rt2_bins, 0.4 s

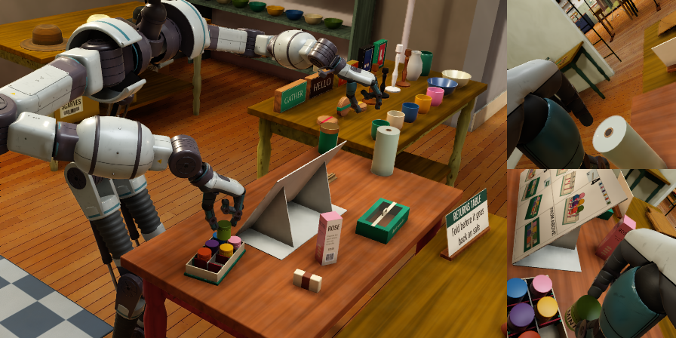R 512 -351 159, 3 2 -100, 70 71 3, 18, tips 22 31 153, 23 83 155, 9 56 78. L 689 471 254, 30 17 -94, -93 -16 -32, 29, tips 21 -24 153, 22 -92 155, 9 -54 93. Base. Camera 1095 -1683 1039, -32 84 -44, 92 39 6

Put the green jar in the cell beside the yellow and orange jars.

0 121 125 92 128 128 126 248 128 128 128 128 128 128 128 128 128 128 128 128 128 128 128 193 128 128 128 128 128 128 128 128 128 128 128 128
